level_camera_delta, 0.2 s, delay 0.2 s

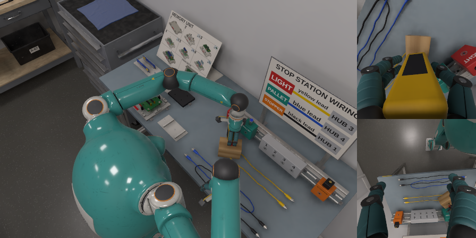R 97 914 331, 0 100 0, -61 0 79, 126, tips 0 -75 146, 12 74 147, -12 74 147. L 199 1066 690, 0 100 -1, 18 1 98, 58, tips 0 39 145, 12 -37 147, -12 -36 147. Base. Camera 1206, -3 80 60, 100 4 0

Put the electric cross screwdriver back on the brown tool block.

R500500500i500500500m500500500 L500492500500500500505t500500500i500495500m500499500
